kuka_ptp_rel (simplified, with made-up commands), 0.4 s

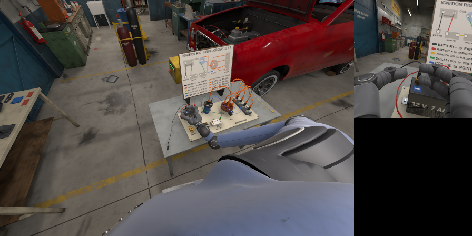R joints 14 63 -72 114 60 -20 128, 687 -391 991, 100 2 -8, 3 -100 8, 23, tips 0 -23 159, 15 22 160, -15 22 160. Torso joints 913. Base. Camera 121 -42 1722, 56 -26 -79, -43 -90 0

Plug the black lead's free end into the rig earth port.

PTP_REL {A1 6.46, A2 0.32, A3 1.09, A4 10.70, A5 -21.09, A6 -28.32, A7 7.43}
GRIP(23.1)
SET_base({forward 0.1, left 0.1, turn_left 0.02})
